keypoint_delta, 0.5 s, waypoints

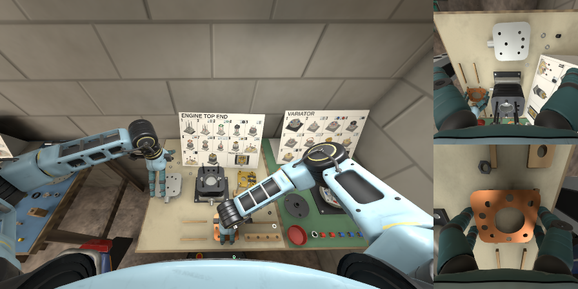R 41 708 109, 0 100 0, 1 0 -100, 100, tips 19 -58 132, 19 58 132, -19 58 132, -19 -58 132. L -205 522 270, 0 100 -1, 1 1 100, 112, tips 19 94 113, 19 -95 113, -19 -93 114, -19 93 114. Base. Head 0 52. Camera 1526, 0 79 62, 100 0 0

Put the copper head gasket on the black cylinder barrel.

R494381513501500485500501515t500505501i500491502m500491502r500509502 L421472498i500500500m500499499r500501499 B500500500
